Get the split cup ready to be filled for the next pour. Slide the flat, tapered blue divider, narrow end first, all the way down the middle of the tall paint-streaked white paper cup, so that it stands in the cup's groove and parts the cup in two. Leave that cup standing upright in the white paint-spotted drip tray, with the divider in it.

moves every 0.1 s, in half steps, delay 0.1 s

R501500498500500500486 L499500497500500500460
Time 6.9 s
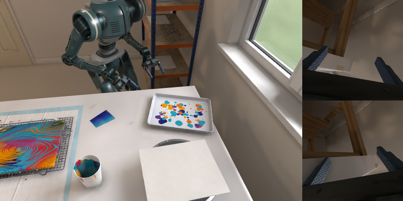C541 R472716510576560474536494593109e362671550 L516716566549560436578503562110e444671659

R501494509501494498500 L503496497500502494460
R508484528503486497500 L509490492502504486460
R514474547506478494500 L515482486503508478460
R520466561507470492500 L521476481501510471460
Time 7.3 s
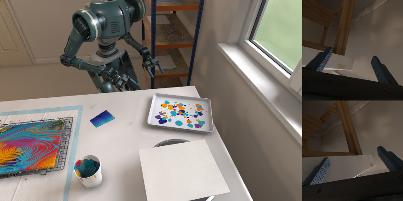C541 R474713516580558483527491596110e359671545 L518713564552555435580494560082e444672658

R522462570507466490500 L523472480502512467500
R520458574507464490500 L522470478502512467500
R519456559507464492500 L524472478503512465500
R520452536506466496500 L523472480503512465500
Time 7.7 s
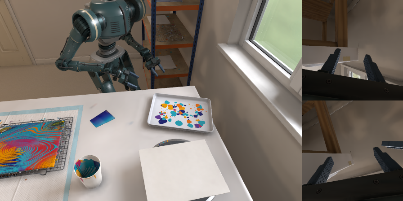C541 R479704530585553507501485599093e358671529 L523707559559542431581473552051e447674657

R523444501502466501500 L521472480502512467500
R524438466498464508500 L522472478502512467500
R525434441494464511500 L520472477503512465500
R523432434494464511500 L520472477503512465500
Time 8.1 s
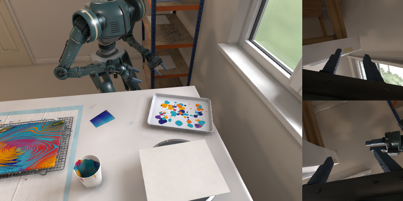C541 R484691525578556528476486596093e368670499 L528701554561528426576451544051e451676656

R509444432493470515500e550448382 L521472480502510467500
R490460421490476518500e527438410 L521470480501510465500
R469478414488482519500e501430431 L519472481503512465500
R453494409485488520500 L517472480502512467500
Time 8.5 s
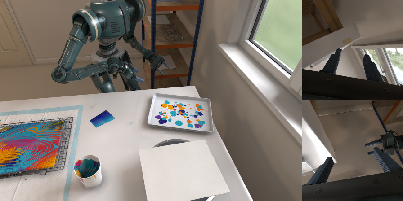C541 R482682508564568537460488591093e374656478 L532695550560514421564432537051e456679654

R446502407484490524500 L519472479502512467500
R443506404483490526500 L519472479502512467500
R441506403483490526500 L519472479502512467500
R443504404484490524500 L517472478503512465500
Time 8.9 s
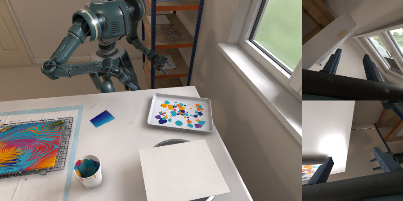C541 R472683490549581532456491589093e370644471 L536689546555503417550419531051e461680653

R444504406484492524500 L517474480503512465500
R441504403482492524500 L517472480502512467500
R441504403481490526500 L517472480502512467500
R440504405481490526500 L517472478502512467500
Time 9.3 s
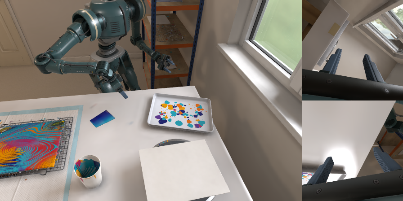C541 R457683466529593523450494587093e367631467 L540683541545490411528407525051e472682651

R443510408482488524500 L517474478502510467500
R442522406480486523500 L517474478501512465500
R441534410479482520500 L515474480501512465500
R441540414479480519500 L515474480503512465500
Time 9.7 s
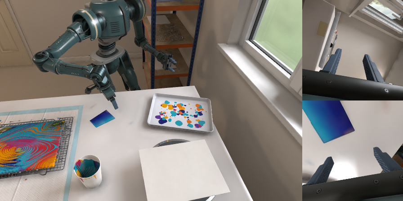C541 R446686449514598513443497582093e368629466 L543678536535482408508403522051e479683648

R449536425482482517500 L514476481503510470500
R459532437483486513500 L513480485502508475500
R475520460489490509500 L507490492500506485500
R489510482 L503496497
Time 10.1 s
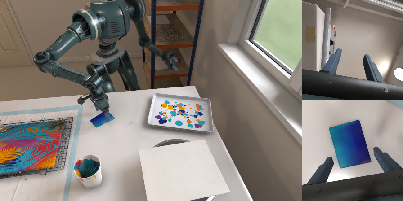C541 R435694433501600501433500574093e368629466 L546673533524477406488403521051e488683645

hold
hold
hold
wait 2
R496504499
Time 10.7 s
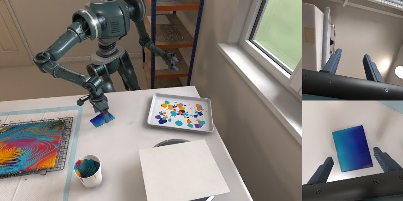C541 R435694432500600500433500574093e369630466 L546673533523477405488403520051e489683645

R495508496
R496510494
R496510494497502501500
R495508496
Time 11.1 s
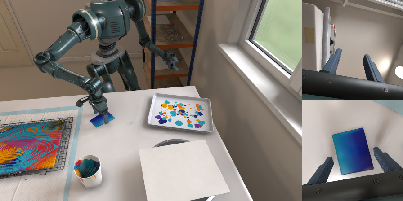C541 R434696431500600500433500575093e368630466 L546673533523477405488403520051e489683645

R498508499500500500500
R500510500
R500514500
R500512500
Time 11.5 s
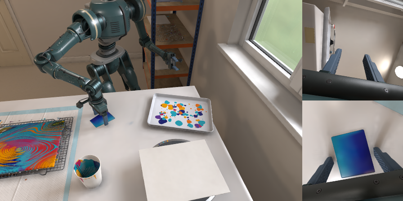C541 R434698431500600500433500575093e369631466 L546673533523477405488403520051e489683645

R500500500
hold
hold
hold
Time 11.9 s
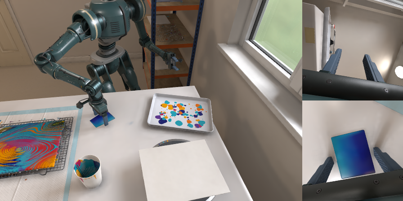C541 R434698431500600500433500575093e369631466 L546673533523477405488403520051e489683645

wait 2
R500502500500500500497
R500504500
R500504500500500500497
hold
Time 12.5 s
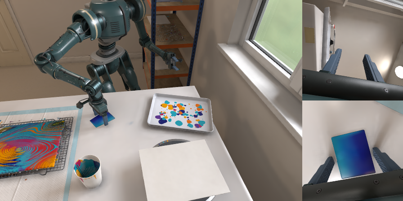C541 R434698431500600499433500575088e369631466 L546673533523477406488403521051e489683645

R500504500500500500497
hold
R500504500500500500497
hold
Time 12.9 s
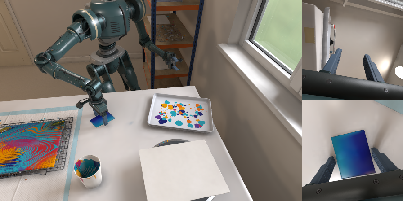C541 R434698431500600499433500575082e369631466 L546673533523477405488403520051e489683645

R500504500500500500497
hold
R500504500500500500497
hold
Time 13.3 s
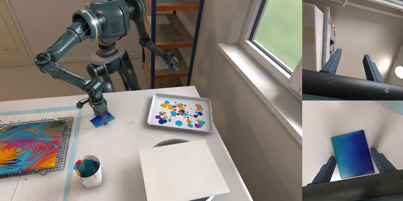C541 R434698431500600499433500575080e369631466 L546673533523477405488403520051e489683645

hold
R500482500 L493498489500504494483
R502462501 L485494476500508487500
R515444507497502495500 L474488462500512481500
